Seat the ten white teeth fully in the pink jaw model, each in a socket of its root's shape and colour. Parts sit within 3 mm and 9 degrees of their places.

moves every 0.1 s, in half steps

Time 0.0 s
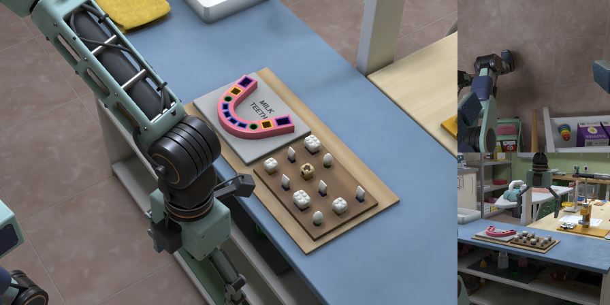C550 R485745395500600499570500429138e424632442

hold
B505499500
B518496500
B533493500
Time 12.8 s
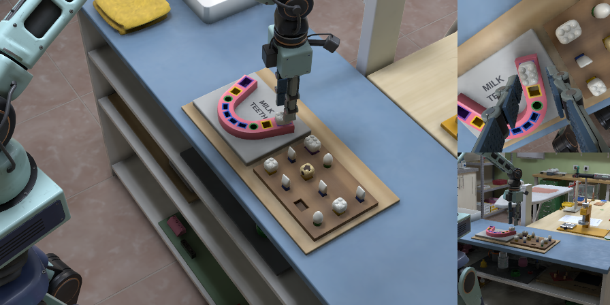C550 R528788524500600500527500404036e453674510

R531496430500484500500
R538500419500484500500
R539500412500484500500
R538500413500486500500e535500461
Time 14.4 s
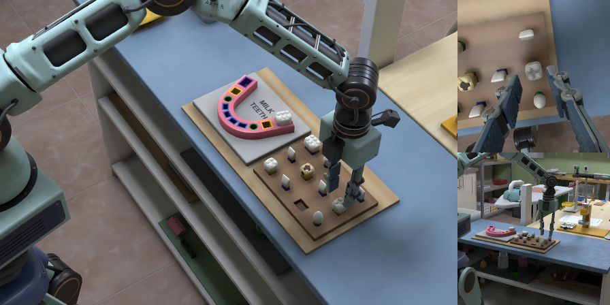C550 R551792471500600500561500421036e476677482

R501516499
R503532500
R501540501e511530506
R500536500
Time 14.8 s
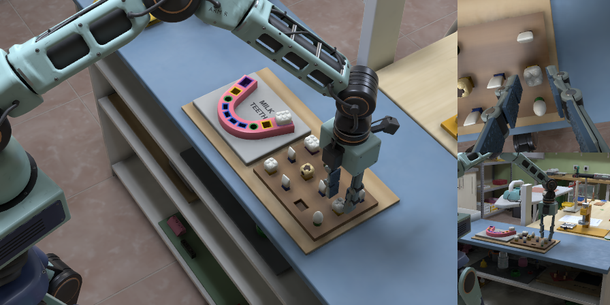C550 R551797471500600500561500421036e477681482

R500524500500500500500
R500512500
hold
hold
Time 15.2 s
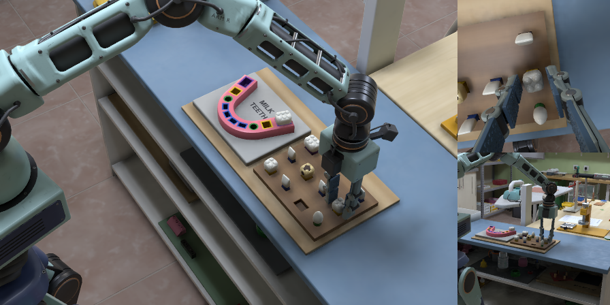C550 R551801471500600500561500421036e478683482

hold
R500500500500500500464
hold
hold
hold
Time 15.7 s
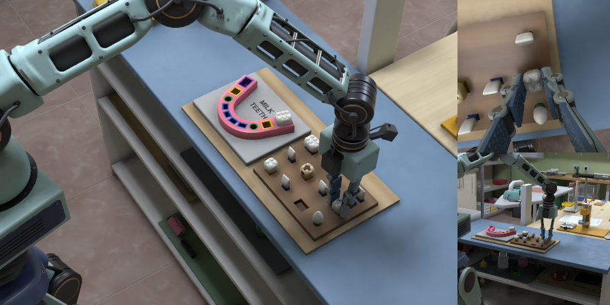C550 R551801471500600500561500421024e478683482

hold
hold
R500490500
R500472500
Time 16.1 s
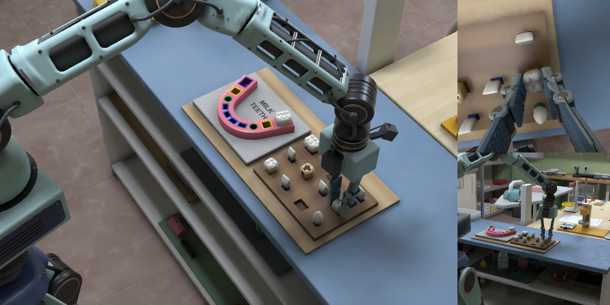C550 R551800471500600500561500421023e478683482

R499450501500502500500
R495432507500504500500
R487434519499508501500
R475444538499512501500
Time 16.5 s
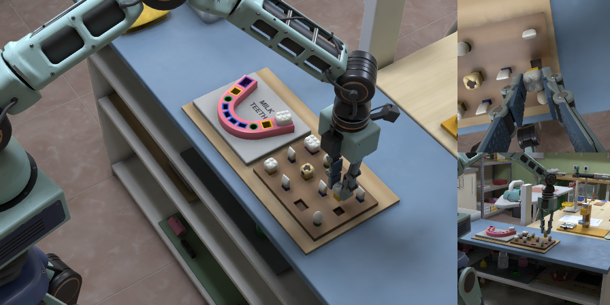C550 R550789472501600500559500419023e473674483

R464464559499514501500
R454480575500516500500e457476548
R450492582501516501500e454482551
R447498585501516501500
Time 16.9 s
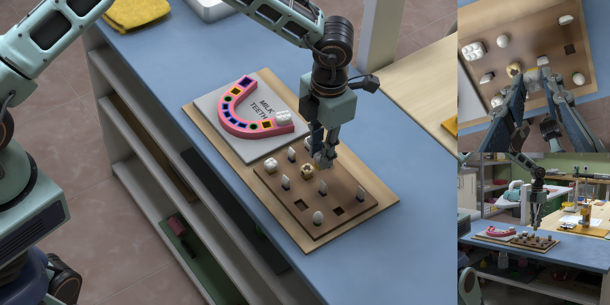C550 R540782488500600500548500412023e464668493

R447500585499516501500
R447500585499516501500
R448500586501514501500
R448500586501514501500
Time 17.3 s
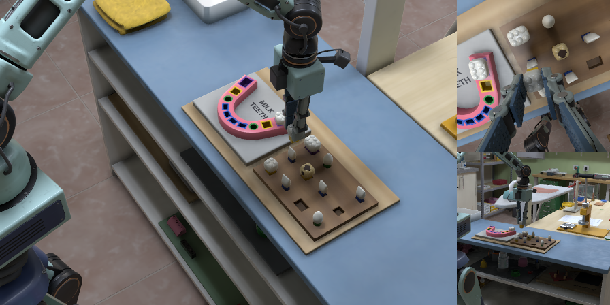C550 R529782506500600500538500407023e454666502

R450502579501516501500e454502541
R456504568500516500500e459506539
R467504553500514500500
R478504535501510501500
